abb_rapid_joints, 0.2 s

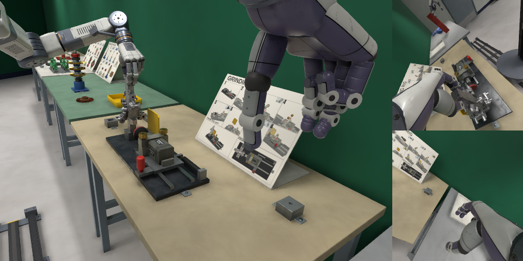R joints -17 117 18 120 91 -45 36, 501 -327 366, 0 0 -100, 98 17 0, 71, tips 15 4 124, 23 90 126, 6 90 125, -10 41 66, -22 39 59. L joints 7 66 12 90 102 -98 -71, 425 474 246, 0 -1 -100, -26 97 -1, 19, tips 16 -30 124, 23 -64 125, 7 -64 125, -10 -42 56, -22 -42 51. Torso joints 779. Base. Camera 328 -535 466, 32 87 -38, 94 -33 4
T_ROB_R: MoveAbsJ [-16.5,116.7,17.6,119.8,90.7,-44.7,36.1], vmax, fine, tool0;
T_ROB_R: g_MoveTo 70.8;
T_ROB_R: Set_thumb [14.9,3.8,124.1];
T_ROB_R: Set_index [23.4,89.6,125.6];
T_ROB_R: Set_middle [6.4,89.6,125.4];
T_ROB_R: Set_ring [-9.9,40.7,65.7];
T_ROB_R: Set_little [-21.7,39.5,59.4];
T_ROB_L: MoveAbsJ [7.5,66.1,11.5,90.4,102.3,-98.0,-70.8], vmax, fine, tool0;
T_ROB_L: g_MoveTo 18.6;
T_ROB_L: Set_thumb [15.8,-30.1,124.1];
T_ROB_L: Set_index [23.5,-63.8,125.2];
T_ROB_L: Set_middle [6.5,-63.8,125.1];
T_ROB_L: Set_ring [-10.0,-42.5,56.2];
T_ROB_L: Set_little [-21.7,-41.7,51.3];
Set_torso [779.5];
Set_base [0.0,0.0,0.0];

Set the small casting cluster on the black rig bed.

T_ROB_R: MoveAbsJ [-16.3,116.4,17.4,119.8,90.6,-44.8,36.0], vmax, fine, tool0;
T_ROB_R: g_MoveTo 71.0;
T_ROB_R: Set_thumb [14.8,4.0,124.2];
T_ROB_R: Set_index [23.5,89.4,125.6];
T_ROB_R: Set_middle [6.5,89.5,125.4];
T_ROB_R: Set_ring [-9.9,40.8,65.3];
T_ROB_R: Set_little [-21.5,39.5,59.4];
T_ROB_L: MoveAbsJ [6.9,65.8,11.8,90.8,102.0,-97.7,-70.8], vmax, fine, tool0;
T_ROB_L: g_MoveTo 3.9;
T_ROB_L: Set_thumb [18.2,-51.2,117.0];
T_ROB_L: Set_index [22.4,-53.3,122.2];
T_ROB_L: Set_middle [5.9,-53.2,120.3];
T_ROB_L: Set_ring [-10.4,-42.0,56.6];
T_ROB_L: Set_little [-21.0,-40.8,52.1];
Set_base [0.0,-0.1,0.0];
